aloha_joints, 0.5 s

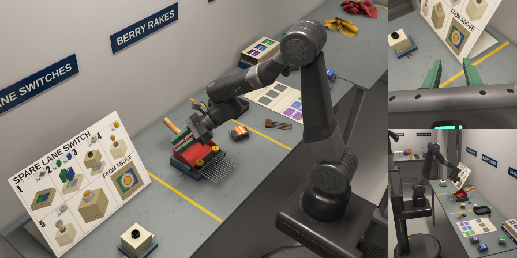R joints -9 30 98 80 42 70, 534 214 180, 40 73 -55, 87 -49 -2, 38. Torso joints 437. Base. Camera -202 979 1183, 49 -57 -66, -76 -65 0
[-0.160, 0.525, 1.706, 1.395, 0.736, 1.213, 0.35, 0.437, 0.000, 0.000, 0.000]

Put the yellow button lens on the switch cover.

[0.081, 0.527, 1.703, 1.401, 0.723, 1.205, 0.35, 0.437, 0.000, 0.000, 0.000]
